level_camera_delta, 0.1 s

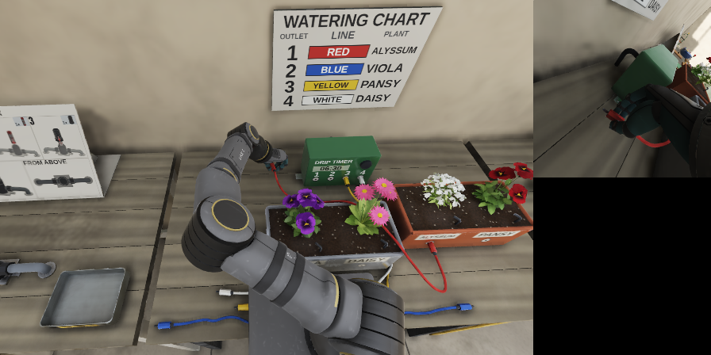R 24 635 513, -10 99 13, 97 7 24, 9, tips 13 27 104, 20 49 105, 6 49 105. Base. Head -3 53. Camera 1558, 0 80 60, 100 0 0

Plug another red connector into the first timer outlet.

R544506449498510502491t502519493i498491496m499492496 B500500500
